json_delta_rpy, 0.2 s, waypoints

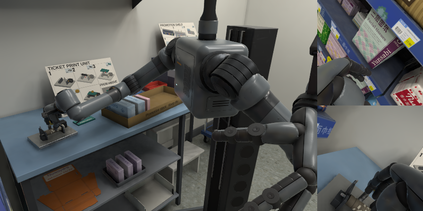R 667 -203 78, 16 -23 -96, 59 -76 28, 34, tips 17 22 123, 26 73 125, 6 72 124, -13 40 66. L 226 536 349, 87 -28 -40, -11 -91 41, 96, tips 17 13 122, 29 -106 123, 6 -107 125, -18 -107 121. Camera 367 745 542, -18 -90 -39, -98 19 0

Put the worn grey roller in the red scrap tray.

{"right": {"position": {"x": 3.1, "y": -4.6, "z": -17.7}, "rotation": {"roll": 0.0, "pitch": 0.0, "yaw": 0.5}, "thumb": {"thumb_x": 0.0, "thumb_y": -0.3, "thumb_z": 0.0}, "index": {"index_x": -0.1, "index_y": 0.2, "index_z": 0.0}, "middle": {"middle_x": 0.0, "middle_y": 0.6, "middle_z": 0.1}, "ring": {"ring_x": -0.1, "ring_y": 0.0, "ring_z": 0.1}}, "left": {"position": {"x": 0.1, "y": -0.2, "z": 0.0}}}
